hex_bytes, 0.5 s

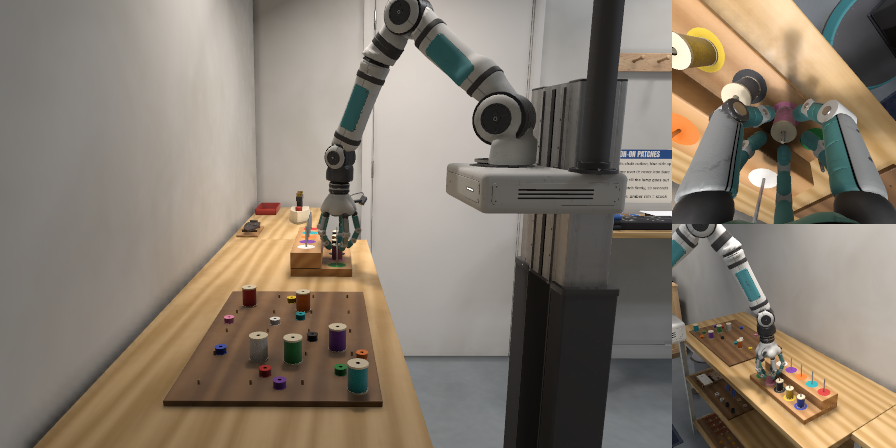R 6 322 1467, -2 100 5, -22 5 -97, 46, tips 0 -31 147, 29 -9 147, 18 25 147, -19 25 146, -29 -10 147. Base. Camera 396, 0 18 98, 100 -1 0

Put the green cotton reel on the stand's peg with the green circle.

835B2251B76586A80BB52800800800800800800800800800800800800800800800800800800
